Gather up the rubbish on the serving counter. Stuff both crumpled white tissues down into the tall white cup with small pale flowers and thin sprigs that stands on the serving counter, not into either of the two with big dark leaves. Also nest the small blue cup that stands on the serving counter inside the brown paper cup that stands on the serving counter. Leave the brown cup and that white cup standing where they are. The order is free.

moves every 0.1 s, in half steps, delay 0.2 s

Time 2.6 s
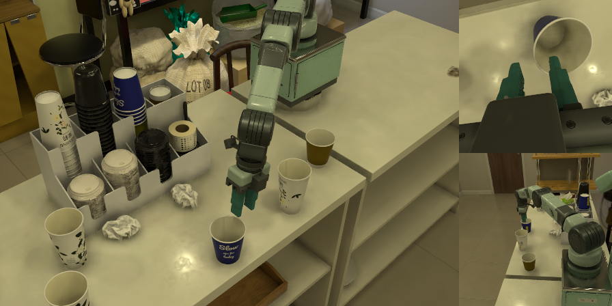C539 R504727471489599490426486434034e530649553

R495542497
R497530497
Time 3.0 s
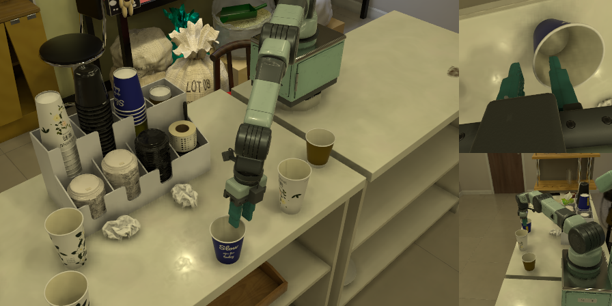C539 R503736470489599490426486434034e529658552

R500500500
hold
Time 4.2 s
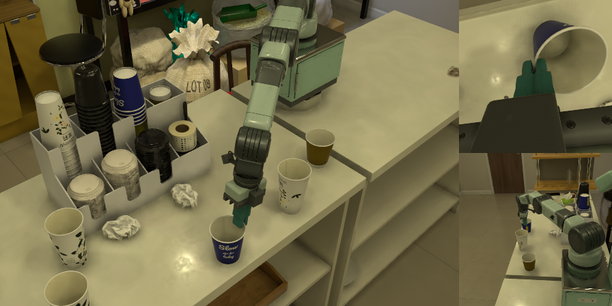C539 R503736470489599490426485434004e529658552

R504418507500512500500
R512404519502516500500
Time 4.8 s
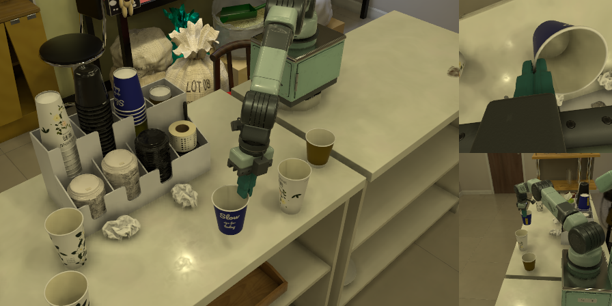C539 R507710477488599492416485448004e534629558

R553442580500532500500
R558450587500534500500
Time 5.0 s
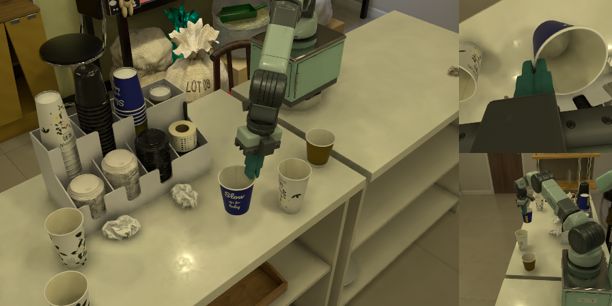C539 R512702484487599493410485459004e538616563

R561464590500536500500
R566472589500536500500
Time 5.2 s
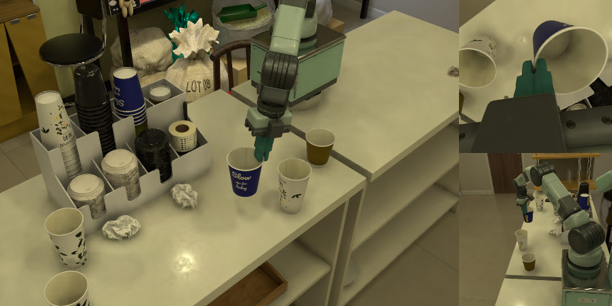C539 R519697494486599494406485470004e544606570

R568482588500534500500
R572490587500536500500
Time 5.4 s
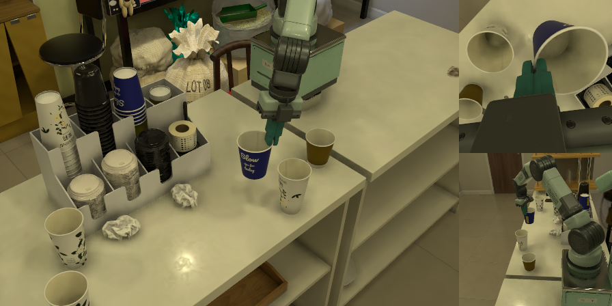C539 R526694503486599495403485483004e549598577

R575500585502536499500
R581506585502538499500
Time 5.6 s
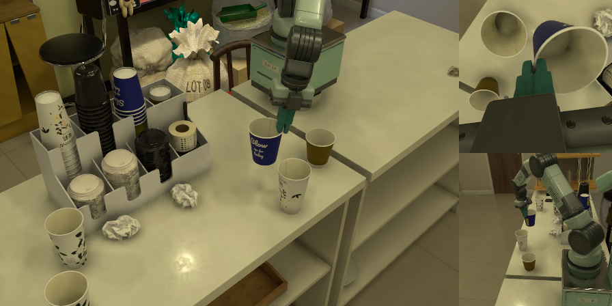C539 R533692513485599497401485496004e554592583

R580516578502536500500
R581524574502534500500
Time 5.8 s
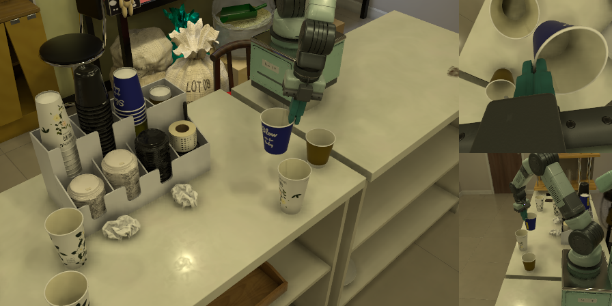C539 R542693522486599500402486511004e559588589

R584532573502534499500
R583534568500534498500
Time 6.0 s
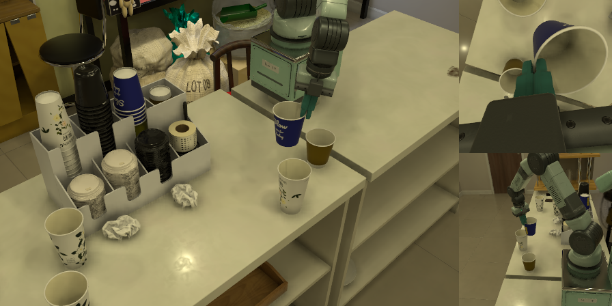C539 R551696530485599502404485523004e564586592

R582538570502536499500
R575536565502534500500
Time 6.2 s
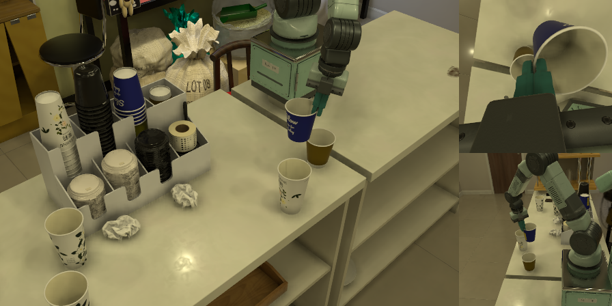C539 R560699538486599504407486535004e569586595

R555532546502526500500
R536526531502518500500
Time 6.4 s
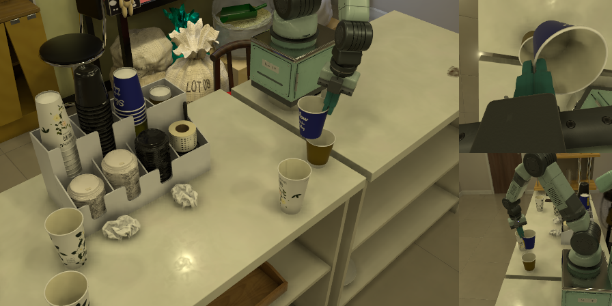C539 R568703545487599507413485547004e573586597

R515514514500510500500
hold
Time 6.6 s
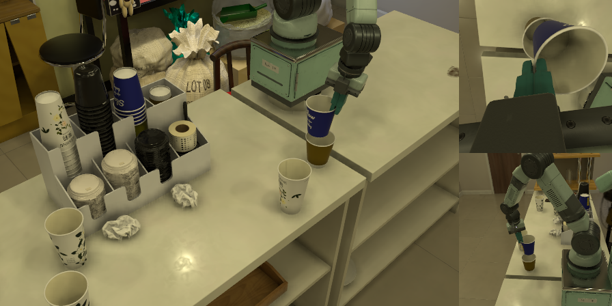C539 R572706549487599508417485553004e576587597

R500500500
R500500500
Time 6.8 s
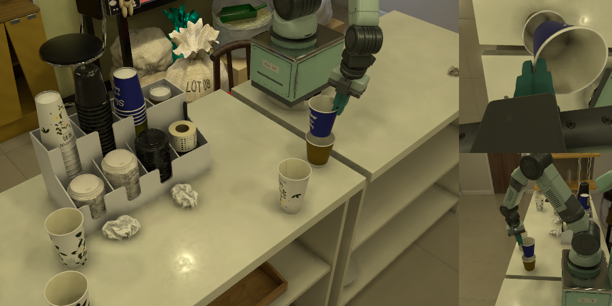C539 R573707549487599508417485554004e576587597

R500502500
R500518498
R500538500
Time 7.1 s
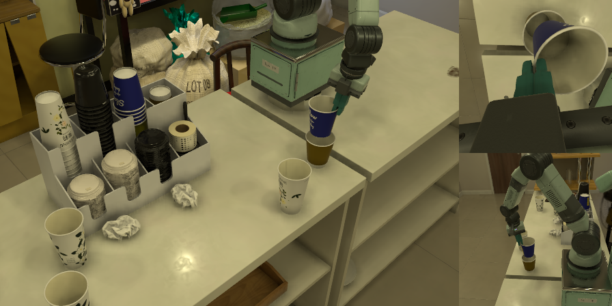C539 R573707549487599508417485554004e576587597

R500556500
R500566500500500498500
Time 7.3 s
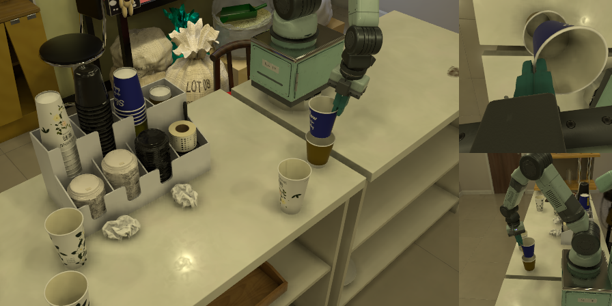C539 R573709549487599508417485554004e578589594

R500568500
R500562500
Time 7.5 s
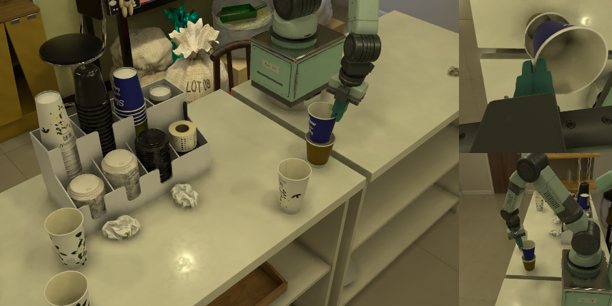C539 R573716549487599508417485554004e579592590

R500548500
R500538500
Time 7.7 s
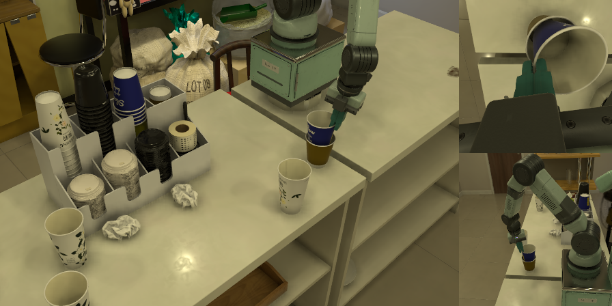C539 R573723549488599508417485554004e580596585

R500530500
R500522500
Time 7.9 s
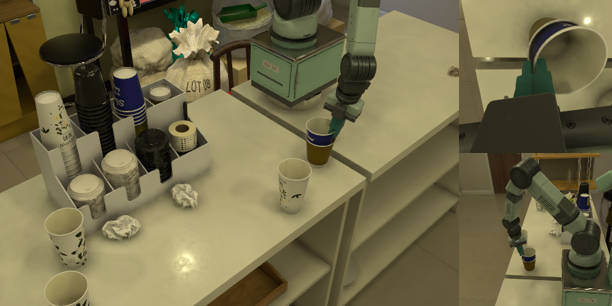C539 R573728549488599508417485554004e581599583

R500512500
hold
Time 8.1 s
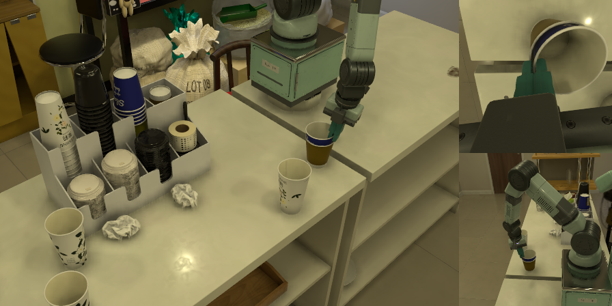C539 R573731549488599508417485554004e582601581

hold
hold
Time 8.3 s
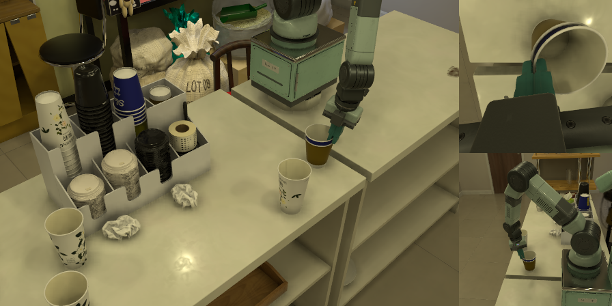C539 R573732549488599508417485554004e582601581

R500500500500500500518
hold
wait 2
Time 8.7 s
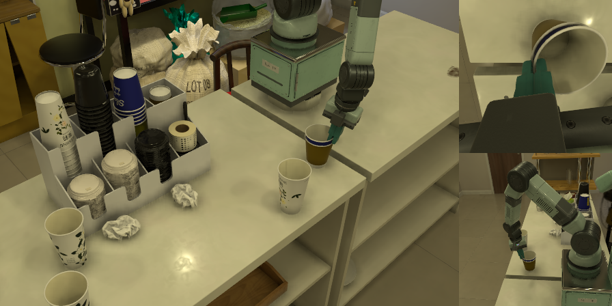C539 R573732549488599508417485554004e582601581

hold
hold
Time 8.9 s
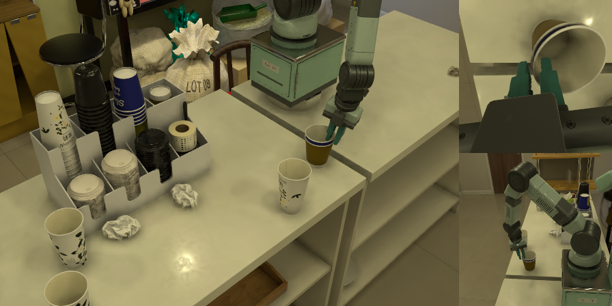C539 R573732549488599508417485554022e582601581

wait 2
R502476499500500500539
R501454494500500502500
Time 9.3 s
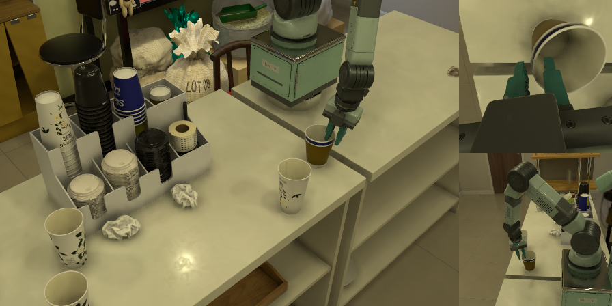C539 R573732549488599508417485554022e582601581

R473448485496504507500
R440454476491508510500
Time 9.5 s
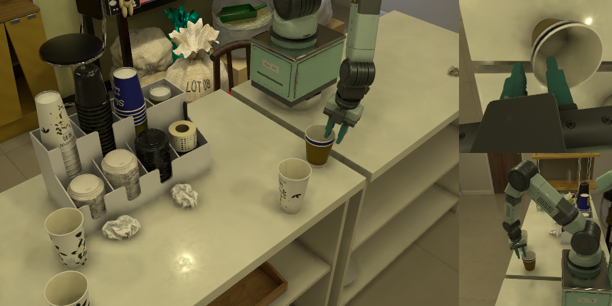C539 R573727548487599508417485554042e581598584

R413468467489512514500
R398480462486512517500
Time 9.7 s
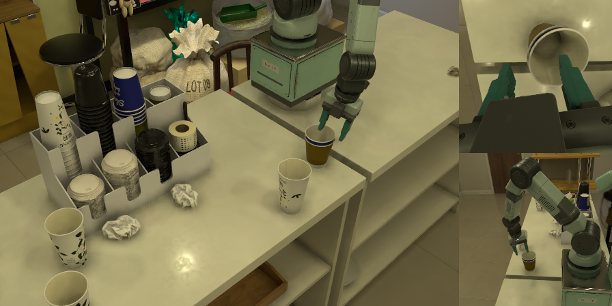C539 R567722546484599506419484557061e580596586

R390488460486512517500
R392490461486512517500
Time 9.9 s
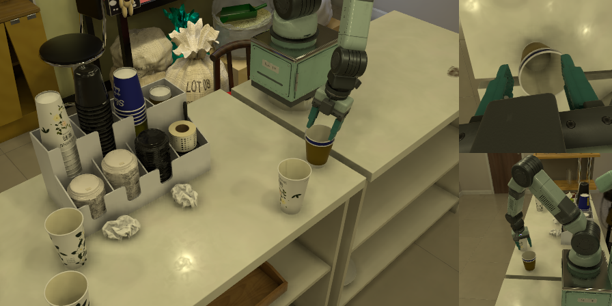C539 R556720542478598501423482561061e579595586

R392490461484512517500
R395492459484510515500
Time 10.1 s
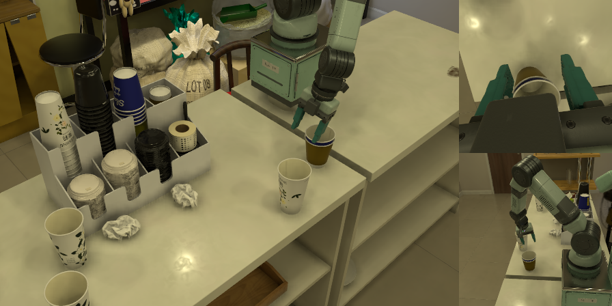C539 R544719538472596498427481566061e578596584

R395496459485510513500
R395498457485510513500
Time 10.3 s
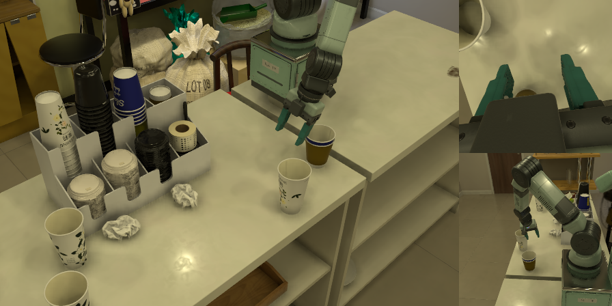C539 R533718533467594493431481570061e576598581

R395500455485510513500
R397504456485510513500
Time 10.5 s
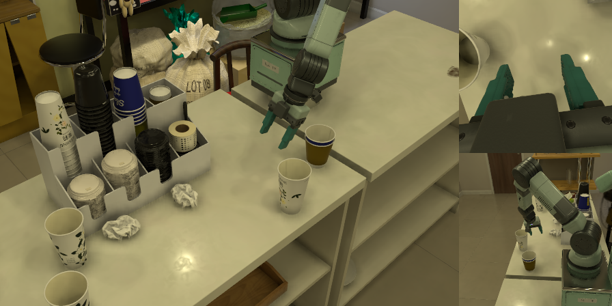C539 R521718529462592490435482574061e573601577

R400506454485510511500
R398508452485508511500
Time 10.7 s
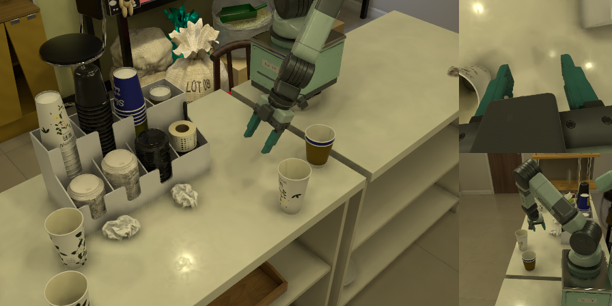C539 R510718524458589486439483577061e569604573

R400510452486508509500
R399512450486508509500
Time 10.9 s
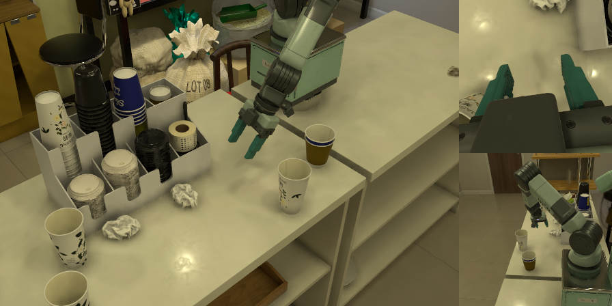C539 R499719519454587483442485580061e565608569

R401512450486506507500
R403514451486506507500
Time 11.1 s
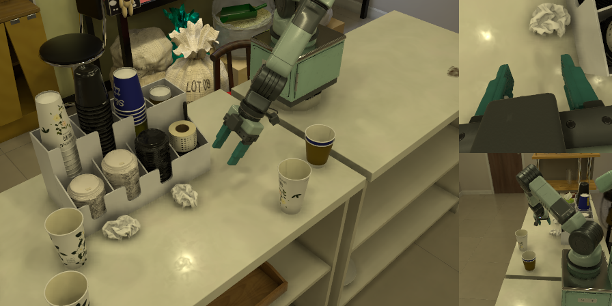C539 R487720513450584480445487583061e559613565

R401516448484508507500
R404518447484506507500
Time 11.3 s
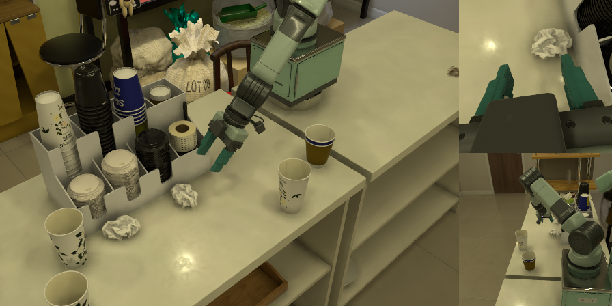C539 R476722508448582478448490585061e552618561

R402520446486506507500
R404522447486506507500
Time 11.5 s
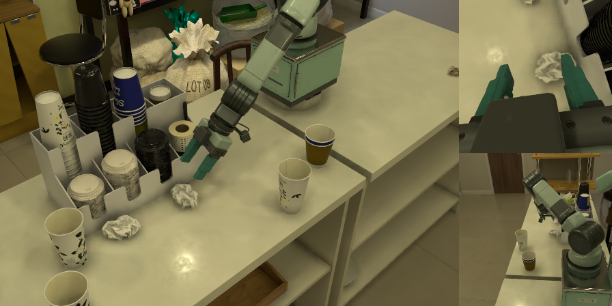C539 R466723503445580475450493586061e545624558

R403524449484506507500
R403526449482506508500
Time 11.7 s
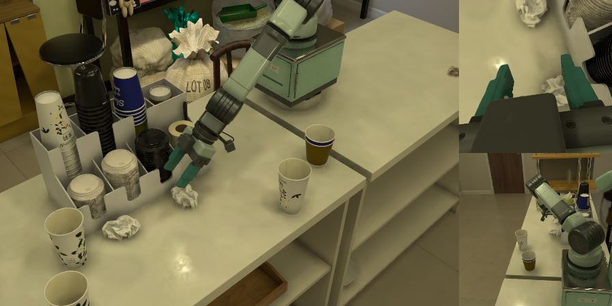C539 R455726497442577472452496588061e538631556

R409530450482506508500
R418534454484506507500
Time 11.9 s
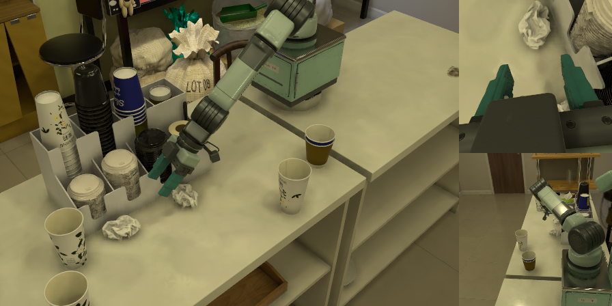C539 R445728492440573469455500589061e531640555

R442534466487506505500
R468530478488504506500
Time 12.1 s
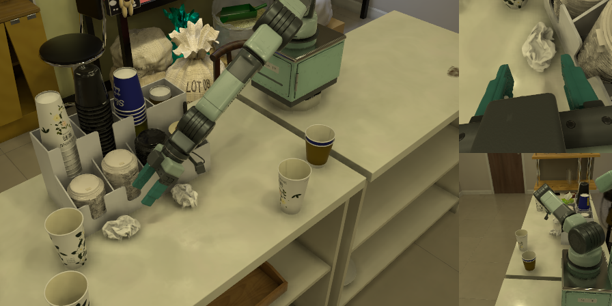C539 R435732487437570467457504590061e524650554

R488518489
hold
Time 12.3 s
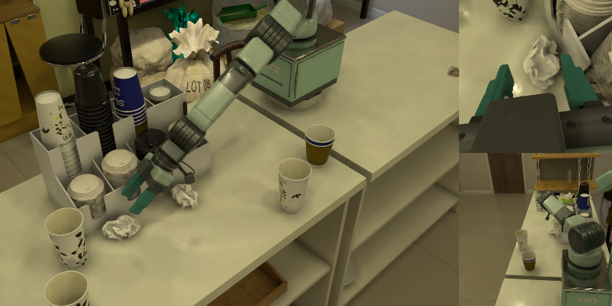C539 R431735484435568465459507591061e522657554

R500500498
hold
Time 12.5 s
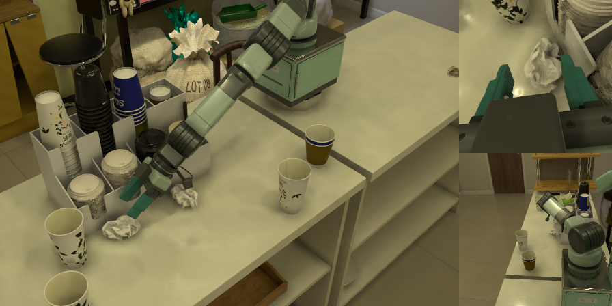C539 R431736484435567464459508591061e522658554

R500504498
R493520496
R487540493498500500500
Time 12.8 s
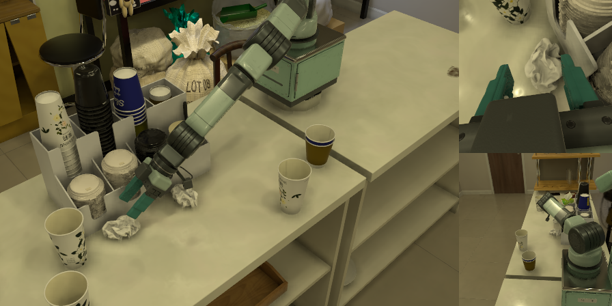C539 R431736484435567464459508591061e522659554

R484558490
R484564488
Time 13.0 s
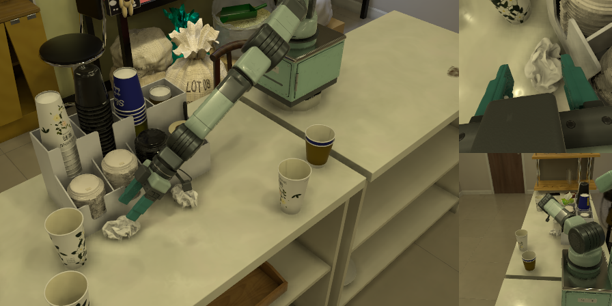C539 R429741483435567464459508591061e519664555

R485558492
R491542494
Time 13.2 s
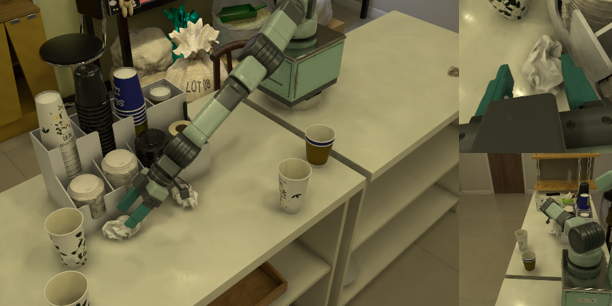C539 R427747482435567464459509591061e516673557

R495520497
hold
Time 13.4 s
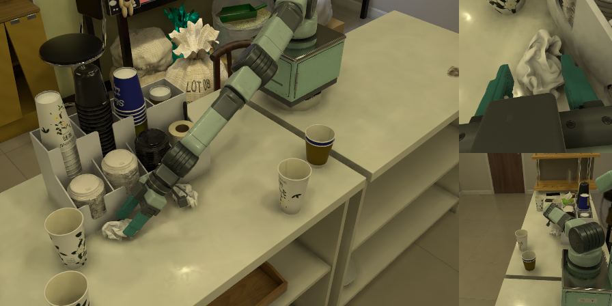C539 R426752481435567464459509591061e513680559

hold
hold
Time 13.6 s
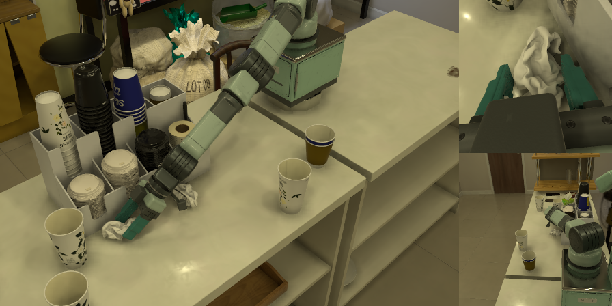C539 R426753481435567464459509591061e512681560

R500500500500500500460
R500500500500500500460
R500500500500500500460
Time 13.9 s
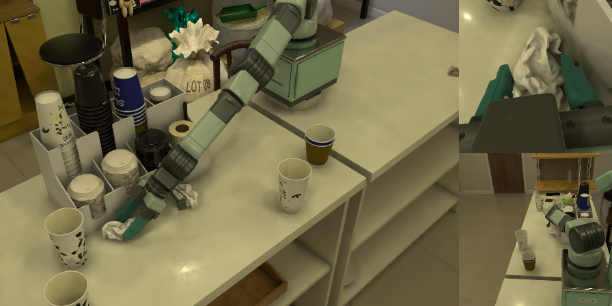C539 R426753481435567464459509591060e512681560

R500500500500500500490
R500500500500500500490
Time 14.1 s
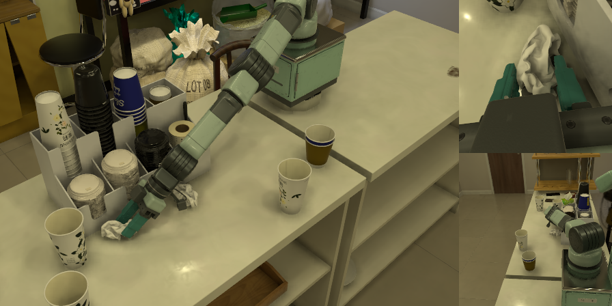C539 R426753481435567464459509591031e512681560

R500500500500500500490
R500500500500500500490
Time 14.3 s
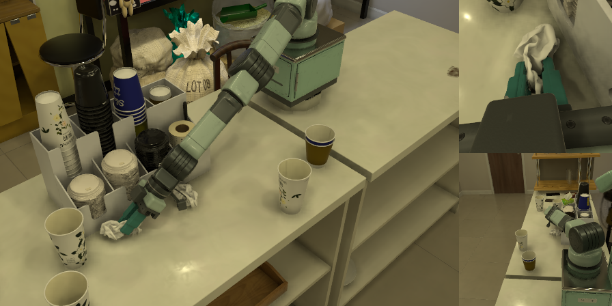C539 R426753481435567464459509591023e512681560

R500500500500500500495
R500500500500500500495
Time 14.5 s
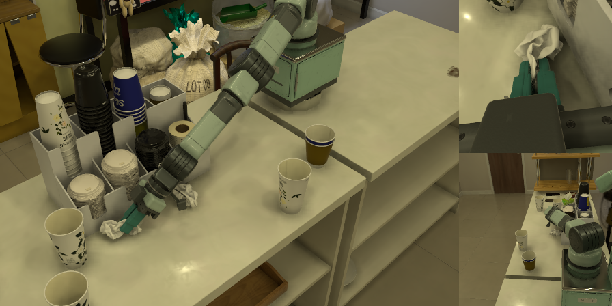C539 R426753481435567464459509591010e512681560

R500500500500500500493
hold
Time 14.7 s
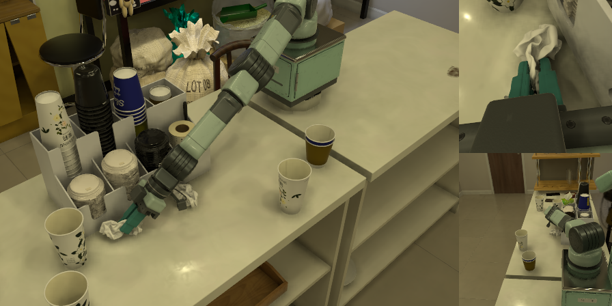C539 R426753481435567464459509591006e512681560

hold
hold
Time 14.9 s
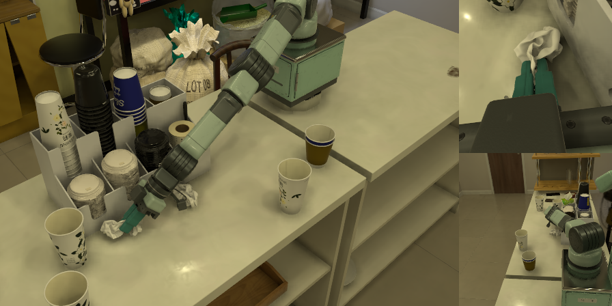C539 R426753481435567464459509591006e512681560

hold
hold
hold
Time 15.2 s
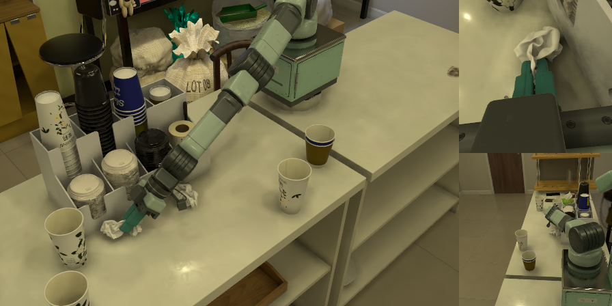C539 R426753481435567464459509591006e512681560

hold
hold
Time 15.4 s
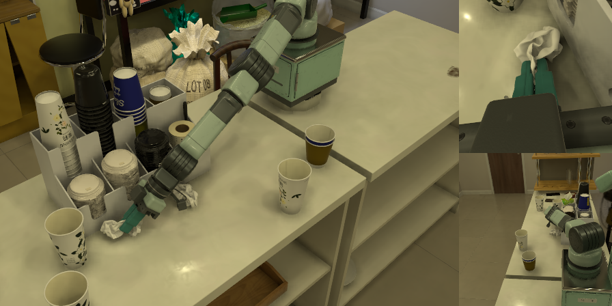C539 R426753481435567464459509591006e512681560

hold
hold
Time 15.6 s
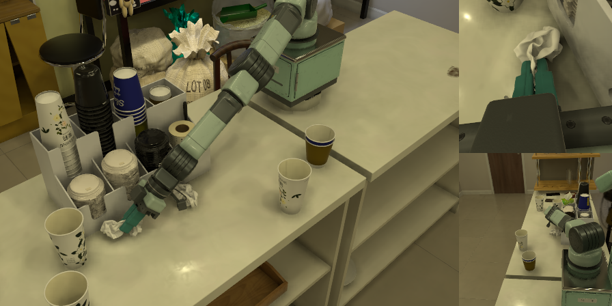C539 R426753481435567464459509591006e512681560

hold
hold
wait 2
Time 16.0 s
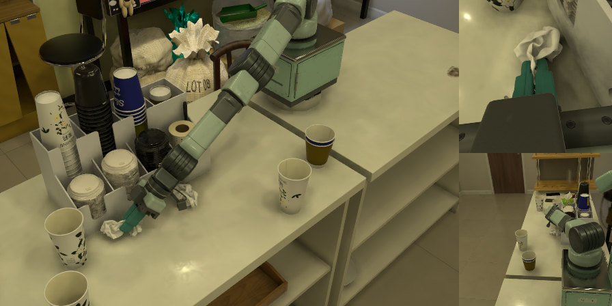C539 R426753481435567464459509591006e512681560

hold
hold
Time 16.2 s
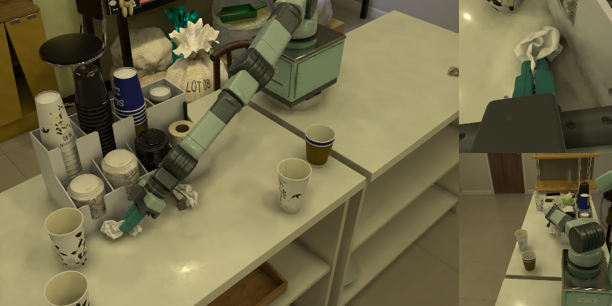C539 R426753481435567464459509591006e512681560

hold
hold
hold
